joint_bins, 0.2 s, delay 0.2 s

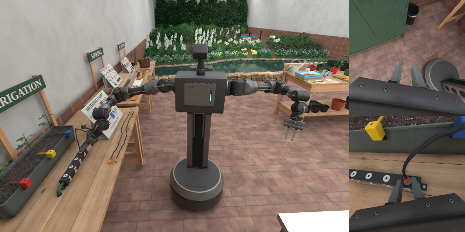R joints 24 80 -33 88 -49 -48 -45, 474 -768 73, 37 -64 -67, -86 -51 1, 24. L joints 104 124 -99 116 -67 14 57, 259 596 116, 51 -26 -82, -46 -89 0, 24. Torso joints 700. Base. Camera 1316 23 831, -86 -15 -48, -16 99 -3

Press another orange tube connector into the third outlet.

116 141 125 143 146 133 160 57 128 128 128 128 128 128 128 56 128 128 128 128
